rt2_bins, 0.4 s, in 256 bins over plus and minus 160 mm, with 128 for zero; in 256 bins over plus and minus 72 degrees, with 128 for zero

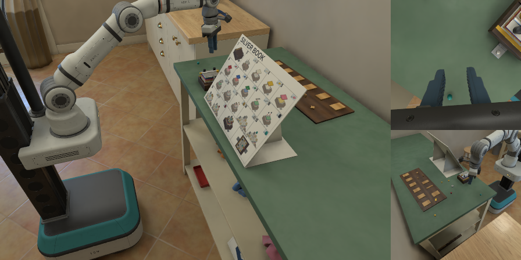R 758 134 959, 8 -9 -99, -71 -71 1, 30. Base. Camera 291 -1033 1506, 23 73 -64, 95 -31 -1

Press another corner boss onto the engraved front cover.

0 132 147 129 126 126 142 186 128 128 128
